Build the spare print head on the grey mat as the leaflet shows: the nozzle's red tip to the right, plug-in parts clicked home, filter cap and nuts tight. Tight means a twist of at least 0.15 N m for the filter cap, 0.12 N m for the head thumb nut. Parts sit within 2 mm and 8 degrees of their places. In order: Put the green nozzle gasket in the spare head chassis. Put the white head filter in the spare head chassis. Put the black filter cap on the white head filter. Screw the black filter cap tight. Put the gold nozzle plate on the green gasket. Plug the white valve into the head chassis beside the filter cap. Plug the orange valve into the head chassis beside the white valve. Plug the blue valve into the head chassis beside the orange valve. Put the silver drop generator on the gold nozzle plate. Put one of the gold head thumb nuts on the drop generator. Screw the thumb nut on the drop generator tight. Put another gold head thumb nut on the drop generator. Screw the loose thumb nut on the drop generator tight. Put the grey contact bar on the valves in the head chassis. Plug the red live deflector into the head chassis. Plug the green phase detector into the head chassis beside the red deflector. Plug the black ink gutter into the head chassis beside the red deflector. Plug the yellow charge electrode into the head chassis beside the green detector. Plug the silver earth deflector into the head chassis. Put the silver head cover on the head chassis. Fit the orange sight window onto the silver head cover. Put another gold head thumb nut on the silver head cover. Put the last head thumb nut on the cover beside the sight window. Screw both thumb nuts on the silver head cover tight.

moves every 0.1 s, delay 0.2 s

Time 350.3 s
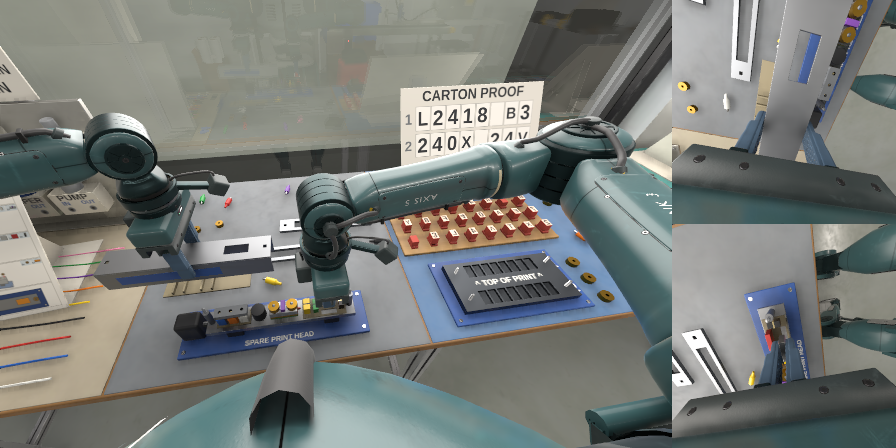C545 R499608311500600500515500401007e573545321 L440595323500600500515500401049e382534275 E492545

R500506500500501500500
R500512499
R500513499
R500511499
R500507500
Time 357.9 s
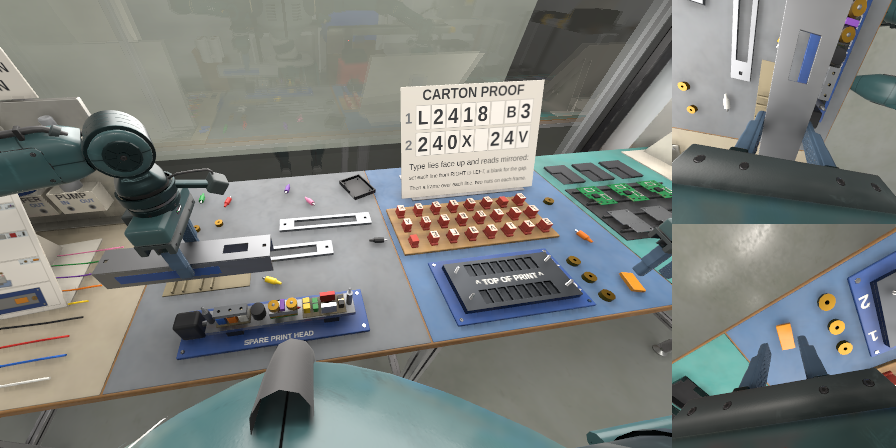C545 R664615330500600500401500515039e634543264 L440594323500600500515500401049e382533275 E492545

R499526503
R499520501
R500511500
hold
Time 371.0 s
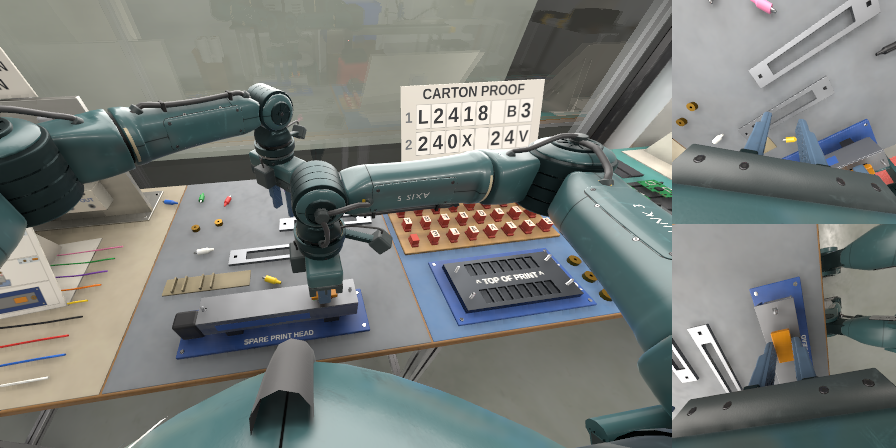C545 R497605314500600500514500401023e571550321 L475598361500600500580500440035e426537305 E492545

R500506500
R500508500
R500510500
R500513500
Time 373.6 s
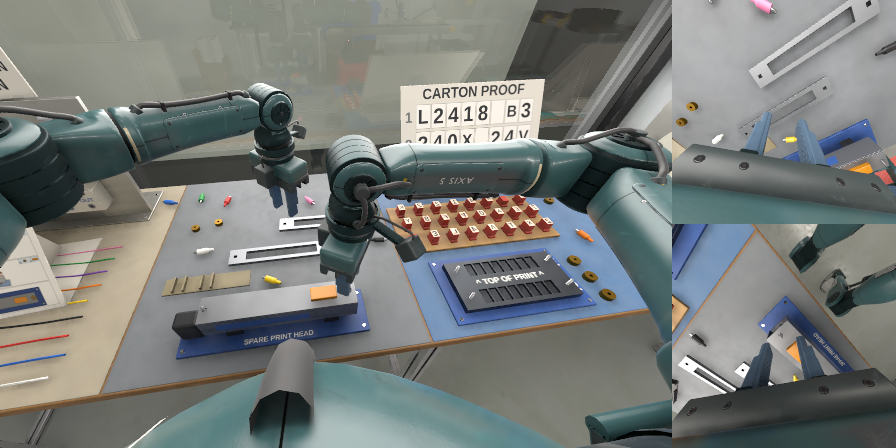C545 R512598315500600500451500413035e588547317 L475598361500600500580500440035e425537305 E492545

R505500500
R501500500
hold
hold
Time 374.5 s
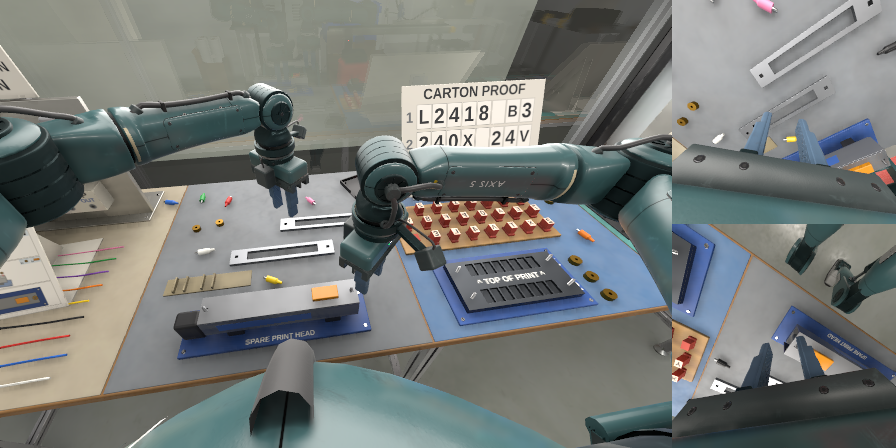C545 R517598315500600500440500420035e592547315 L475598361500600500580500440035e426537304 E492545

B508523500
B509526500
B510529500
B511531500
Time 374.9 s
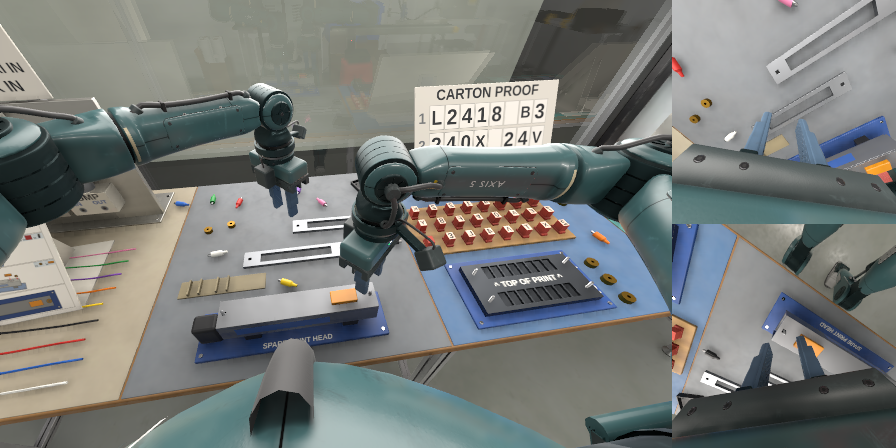C545 R517598315500600500440500420035e593547315 L475598361500600500580500440035e427537304 E492545

B511534500
B512535500
B512536500
B512536500
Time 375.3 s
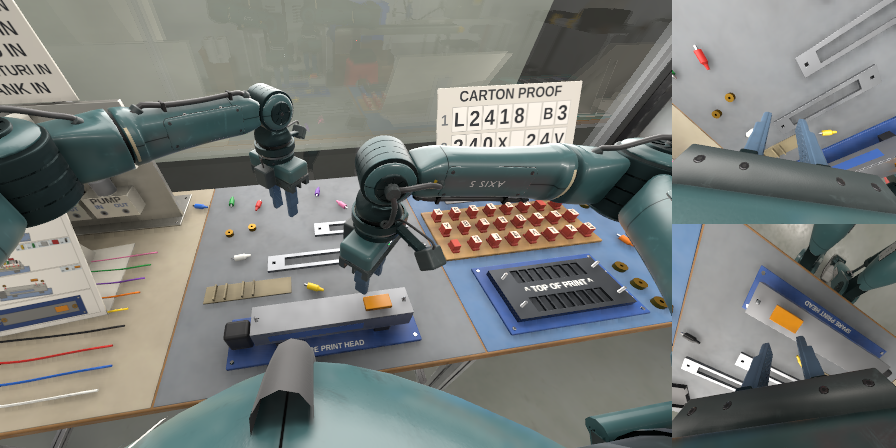C545 R517598315500600500440500420035e591547315 L475598361500600500580500440035e426537305 E492545

B512536500
B512535500
B512533500
B511531500
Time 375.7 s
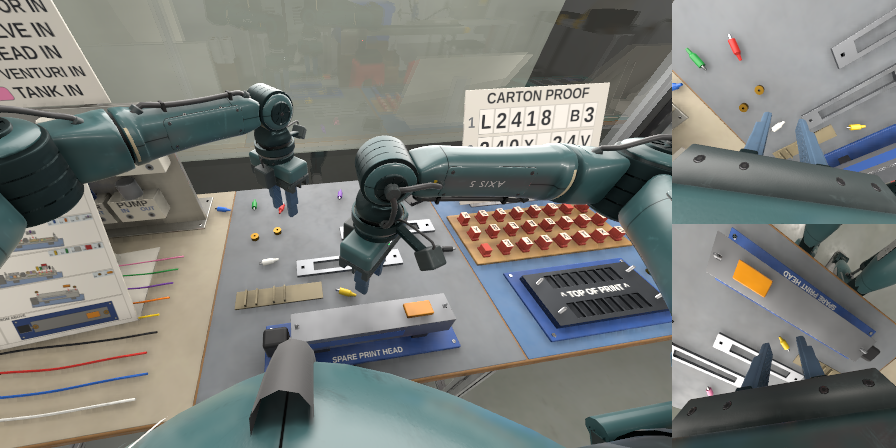C545 R517598315500600500440500420035e593547315 L475598361500600500580500440035e428537304 E492545

B509528500
B508524500
B507521500
B506517500
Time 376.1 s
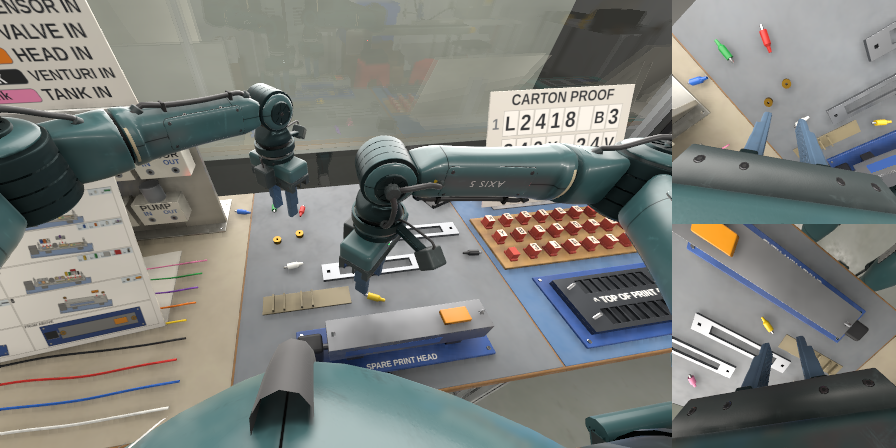C545 R517598315501600500440500420035e591547315 L475598361500600500580500440035e426537305 E492545

B505512500
B503508500
hold
hold
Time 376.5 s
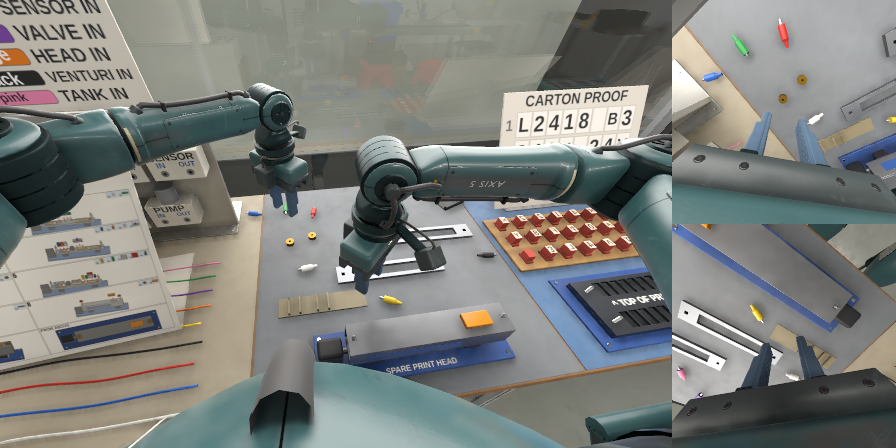C545 R517598315501600500440500420035e591547315 L475598361500600500580500440035e426537304 E492545

hold
hold
hold
L500511500
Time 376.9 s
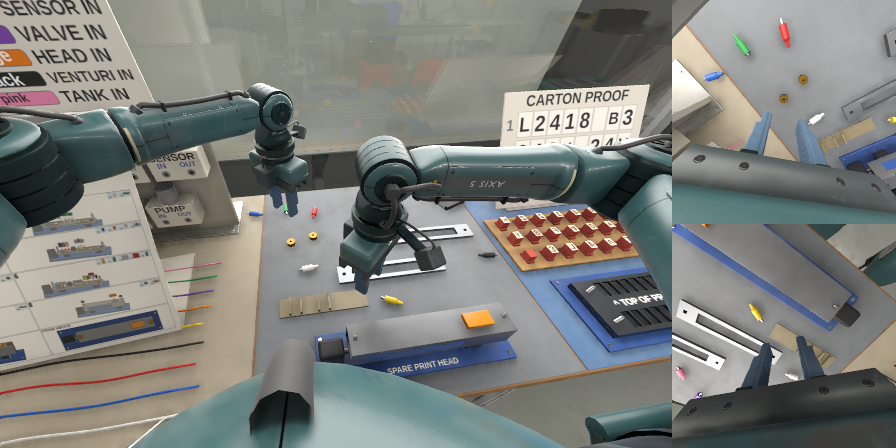C545 R517598315500600500440500420035e591547315 L475598361500600500580500440035e425537304 E492545

L500523500
L500530500
L500530499
L501524499
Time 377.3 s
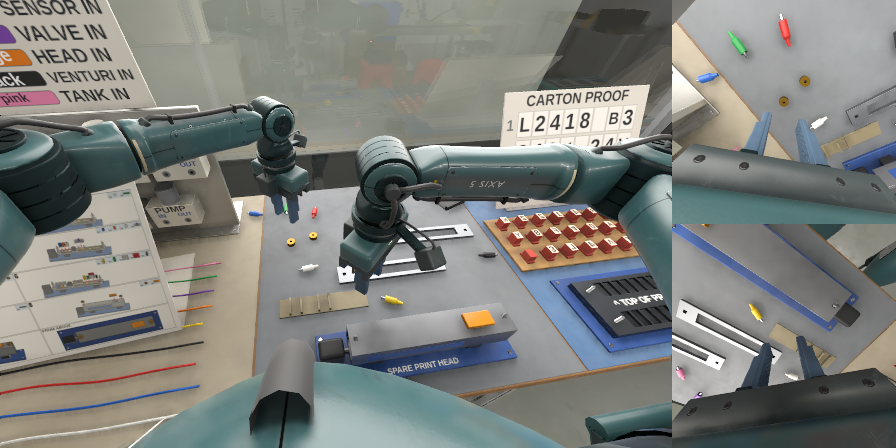C545 R517598315500600500440500420035e591547315 L475607361500600500580500440035e426542305 E492545

L501515500
L500508500
L500504500
hold
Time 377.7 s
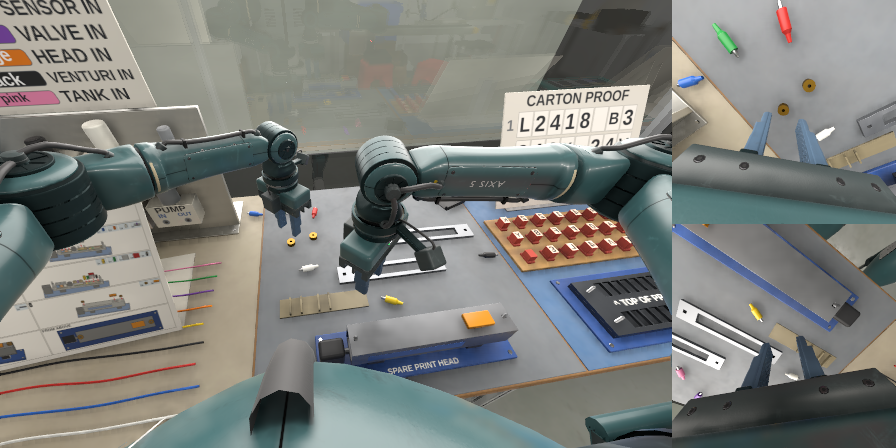C545 R517598315500600500440500420035e591547315 L475614361500600500580500440035e427546305 E492545

hold
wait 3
L500513500500499500500
L499525500e504509500
L499526500e503510499
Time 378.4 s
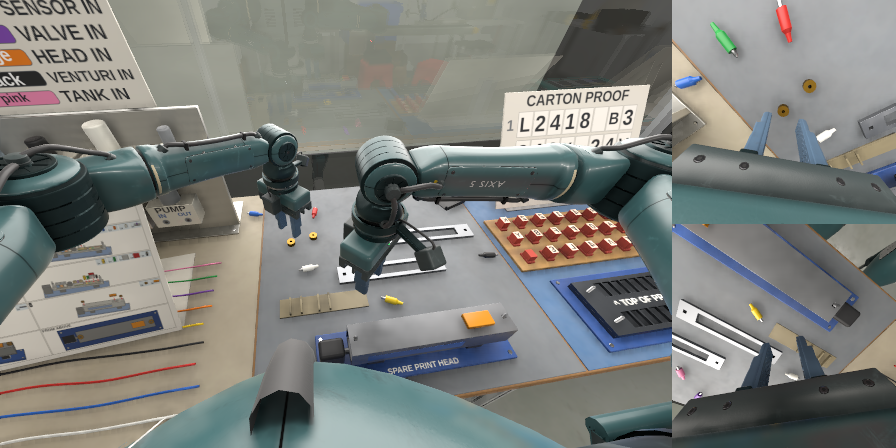C545 R517598315500600500440500420035e591547315 L475615361500600500580500440035e427548305 E492545

L500519500
L500510499
hold
hold
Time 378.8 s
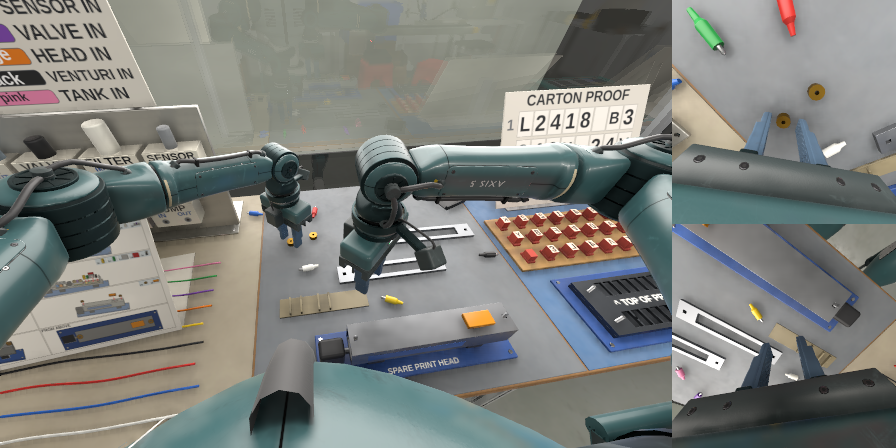C545 R517598315500600500440500420035e591547315 L475625361500600500580500440035e429551305 E492545

hold
L500501500
L500503500
L500504500
L500504500
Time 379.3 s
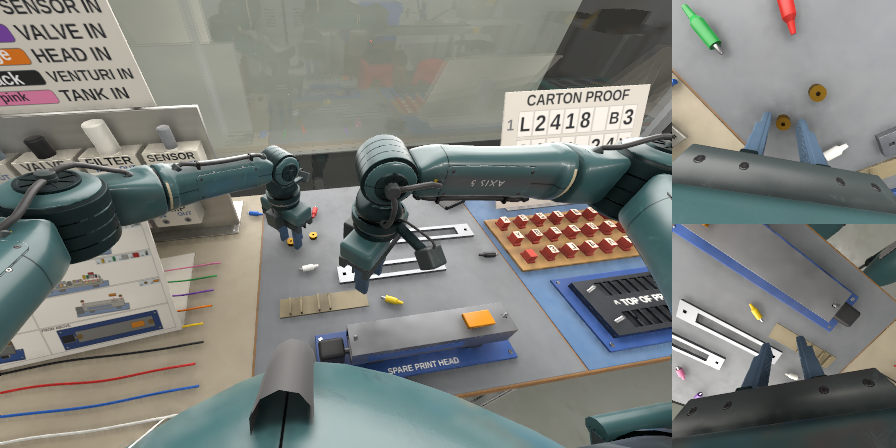C545 R517598315500600500440500420035e591547315 L475626361500600500580500440035e429551305 E492545

L500505501
L500500500
hold
hold
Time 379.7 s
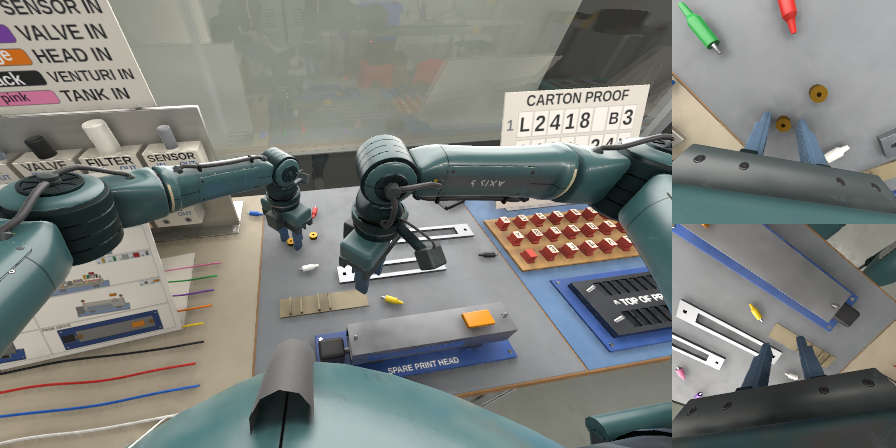C545 R517598316500600500440500420035e591547316 L475626361500600500580500440035e429552305 E492545

hold
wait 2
L501499501
L501497501500500500492
hold
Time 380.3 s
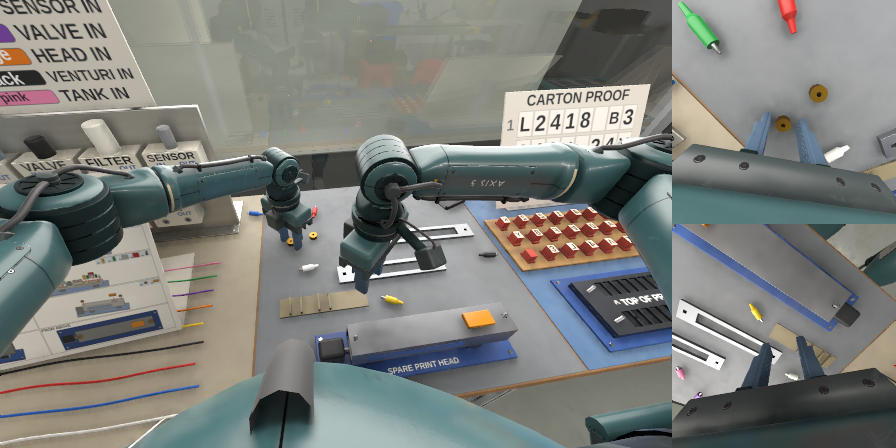C545 R517598315500600500440500420035e591547315 L475626361500600500580500440035e429552305 E492545

hold
L499500500500500500492
hold
L500500500500501500492
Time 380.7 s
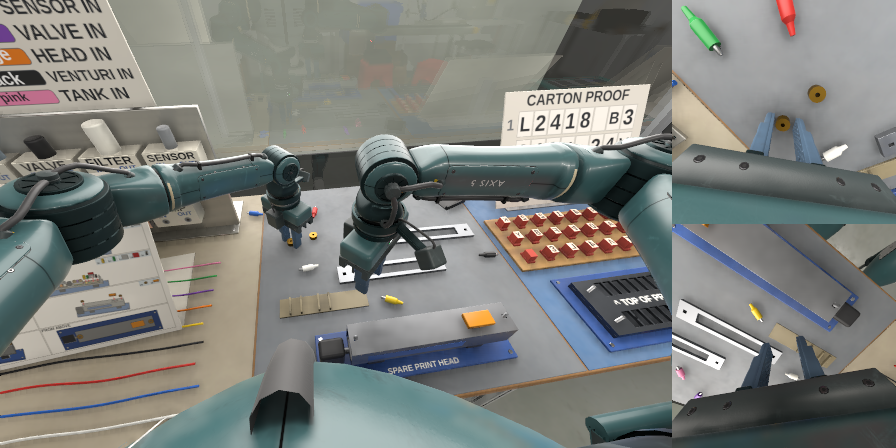C545 R517598315500600500440500420035e591547315 L475625361500600500580500440023e429551305 E492545

hold
hold
hold
L500500500500500499492
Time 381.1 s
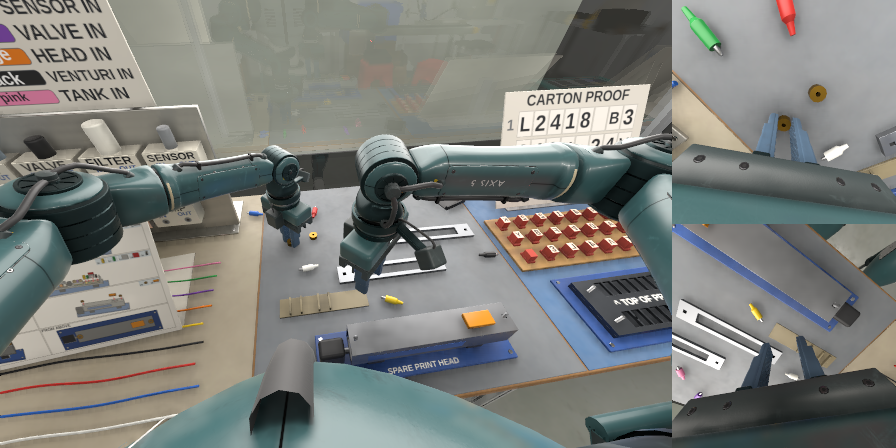C545 R517598315500600500440500420035e591547315 L475625361500600500580500440018e429551305 E492545

hold
hold
L500486499
L500471499500498501500
L499461497500490501500
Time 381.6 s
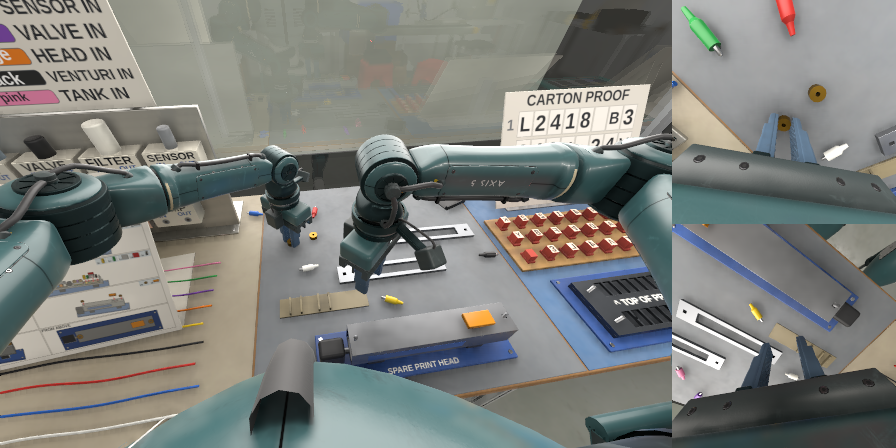C545 R517598315500600500440500420035e591547315 L475625361501600500580499440018e428550305 E492545

R499500502 L497460491500483500500
R493503512 L492468476500478500500e472477493
R485505524 L487479460500475500500e463479487
R478508537 L485485453500475500500
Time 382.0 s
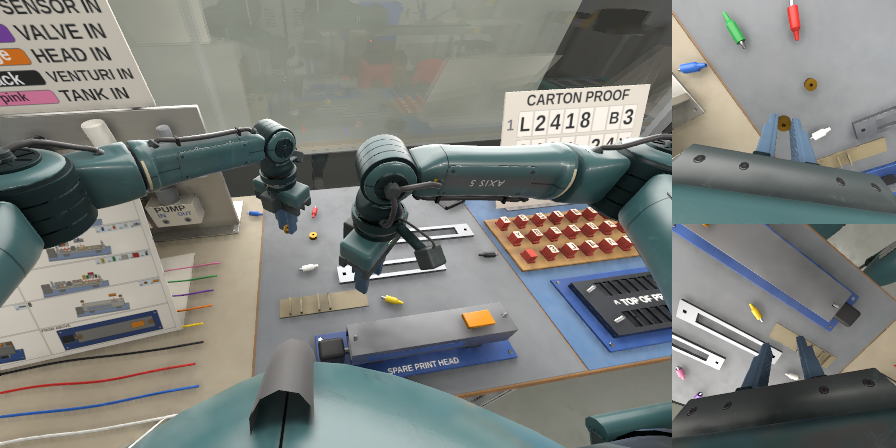C545 R516598316500600500440500420035e590547316 L474608357500600501590500455018e420541303 E492545

R473511547 L485487451499476500500
R470511551 L486487454499477500500
R470511552 L487489458499479500500
R470512552 L490491467499483500500
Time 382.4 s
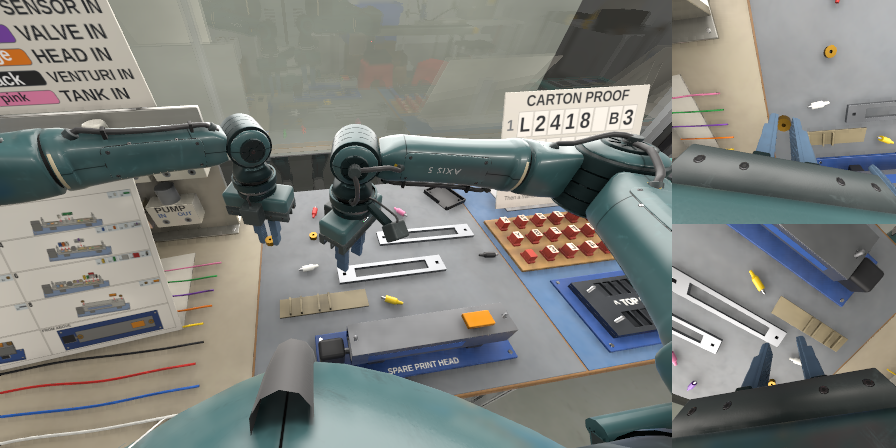C545 R506602334501600499439500420035e577549320 L467601337500600501600500492018e403535295 E492545

R471512550 L493494478499488500500e488492490
R475512544502499501500 L496498489e494495495
R479514536
R488516521 L500500500
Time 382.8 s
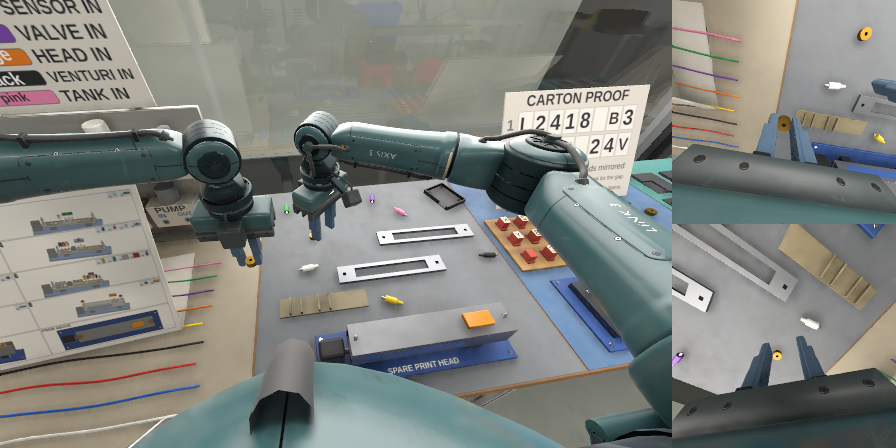C545 R493607356500600499440499420035e557550322 L464597324500600501599500514018e397532290 E492545

R495516508
R499510503
R500505501
hold
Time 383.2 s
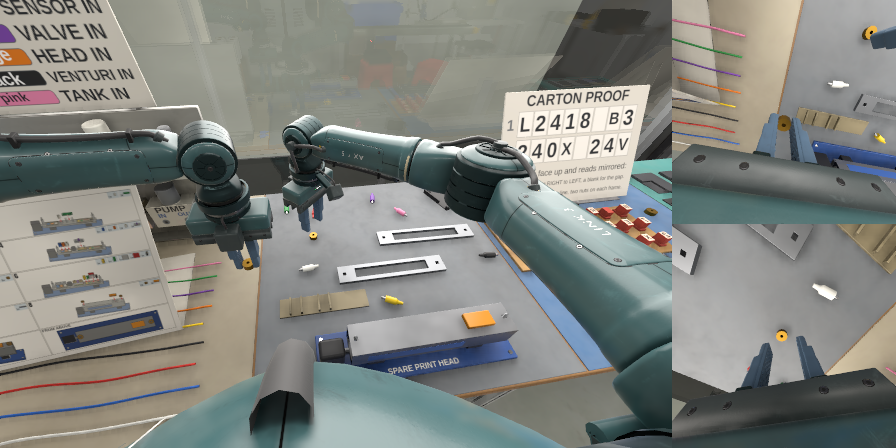C545 R489614364500600500440500420035e550553322 L463597324500600500599500514018e397533290 E492545

hold
hold
hold
hold
R500512502
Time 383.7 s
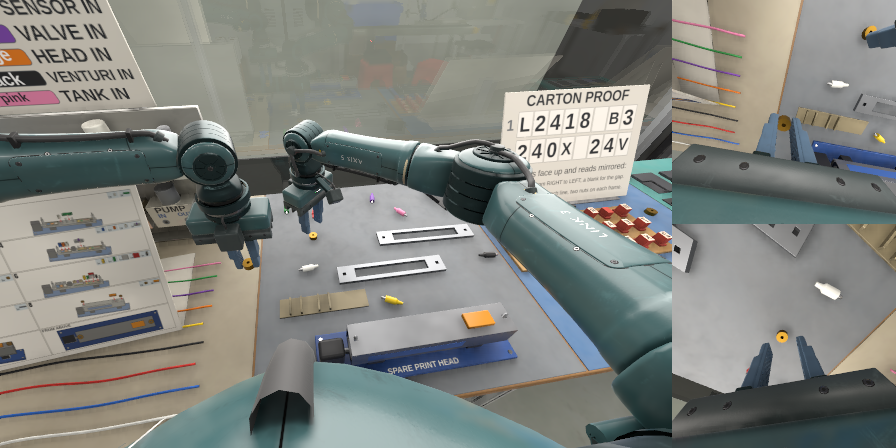C545 R489615364500600500440500420035e550553322 L463597324500600500599500514018e397533290 E492545

R500524504
R499526503
R500520502
R500511500
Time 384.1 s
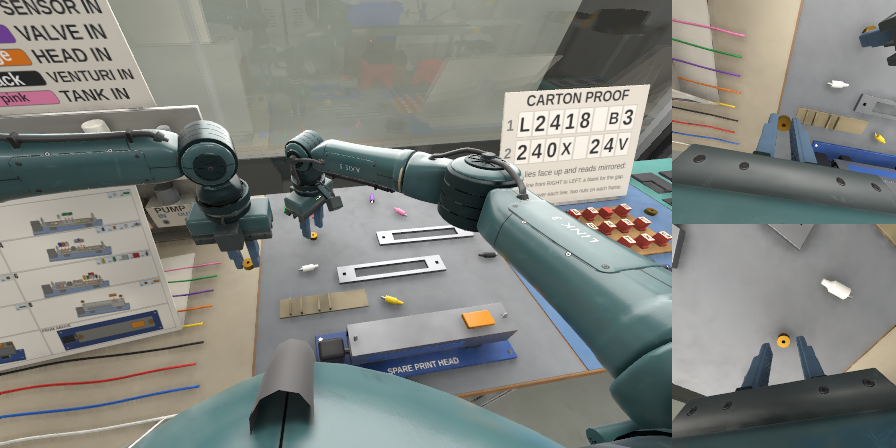C545 R489623365500600500440500420035e548557320 L463598324500600500599500514018e397533290 E492545

hold
hold
hold
hold
R500501500
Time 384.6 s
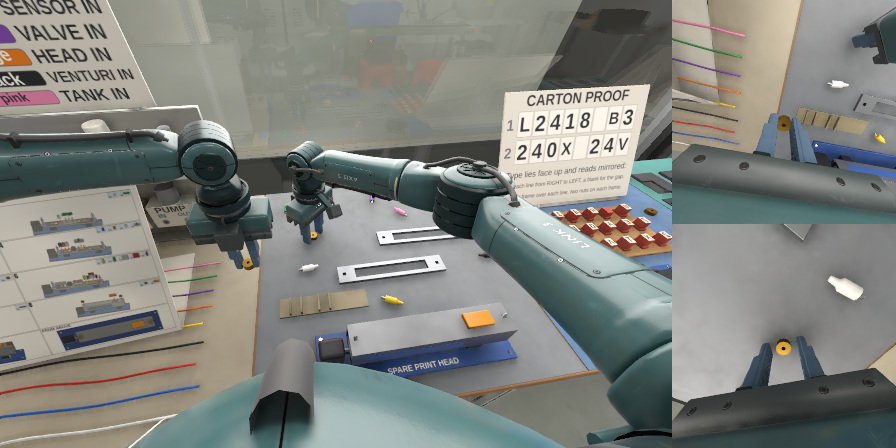C545 R488625366500600500440500420035e547558320 L463598324500600500599500514018e397533290 E492545

R500503500
R500504500499501499500
R500504500
R500500500500500500500
hold
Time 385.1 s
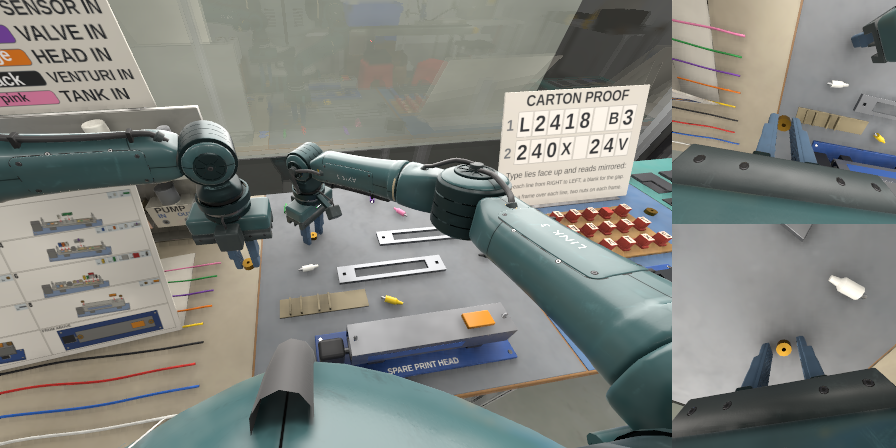C545 R488626366501600499439500420035e546559320 L463597324500600500599500514018e397533290 E492545

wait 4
R500499500
R500497500500500500492
hold
hold
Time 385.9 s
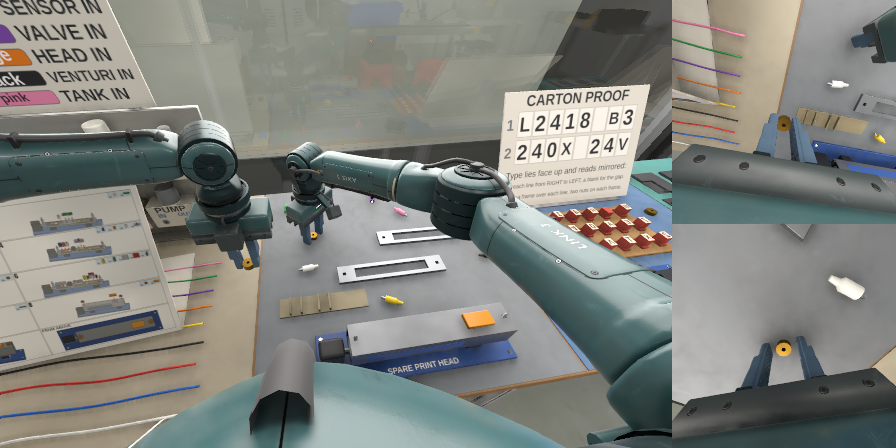C545 R489626365500600500440500420035e546559320 L463598324500600500599500514018e397533290 E492545

R500500500500500500492
hold
R500500500500500500492
hold
